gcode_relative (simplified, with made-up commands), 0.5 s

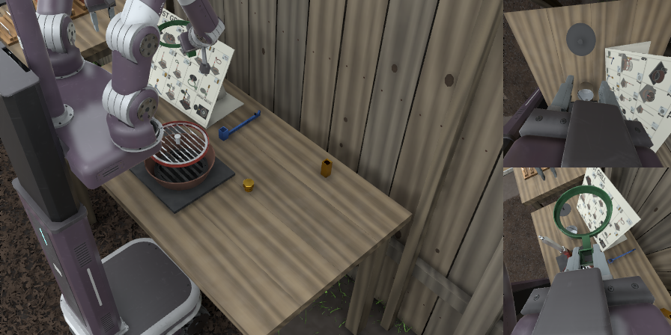R 384 15 426, 19 69 -69, 96 -27 0, 24. L 363 491 281, -1 -1 -100, 96 -26 0, 50. Base. Camera -441 -1177 1427, 46 51 -73, 74 -67 0

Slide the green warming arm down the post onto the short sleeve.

T1 G91 G1 X-87.2 Y83.0 Z-4.3 A-0.1 B0.0 C11.4 S0.0
